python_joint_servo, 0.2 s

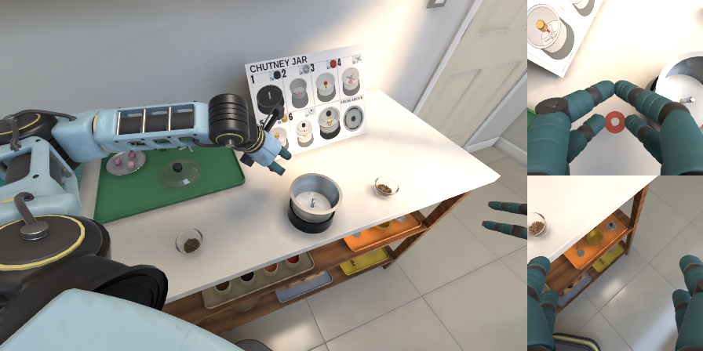R joints 43 60 -31 122 -125 82 -55, 539 -250 191, 63 11 -77, 17 -99 0, 112, tips 19 -66 131, 19 66 131, -19 66 131, -19 -66 131. L joints 62 75 -64 131 -121 68 -44, 489 239 142, 58 -12 -81, -21 -98 -1, 0, tips 19 6 131, 19 -8 131, -19 -17 131, -19 18 131. Torso joints 687. Base. Head 32 48. Camera 119 43 546, 56 36 -74, 54 -84 0
right.servo_j([0.744, 1.040, -0.544, 2.133, -2.190, 1.428, -0.958])
right.gripper.move(0.112)
right.move_thumb(0.019, -0.066, 0.131)
right.move_index(0.019, 0.066, 0.131)
right.move_middle(-0.019, 0.066, 0.131)
right.move_ring(-0.019, -0.066, 0.131)
left.servo_j([1.089, 1.315, -1.117, 2.295, -2.120, 1.181, -0.761])
left.gripper.move(0.000)
left.move_thumb(0.019, 0.006, 0.131)
left.move_index(0.019, -0.008, 0.131)
left.move_middle(-0.019, -0.017, 0.131)
left.move_ring(-0.019, 0.018, 0.131)
torso.move(0.687)
base.move(0.000, 0.000, 0.000)
head.move(0.566, 0.838)

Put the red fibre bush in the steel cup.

right.servo_j([0.743, 1.041, -0.543, 2.134, -2.188, 1.426, -0.958])
left.servo_j([1.142, 1.040, -1.210, 2.310, -2.272, 1.347, -0.567])
left.move_thumb(0.019, 0.005, 0.130)
left.move_index(0.019, -0.006, 0.130)
left.move_middle(-0.019, -0.015, 0.130)
left.move_ring(-0.019, 0.015, 0.130)
head.move(0.563, 0.836)
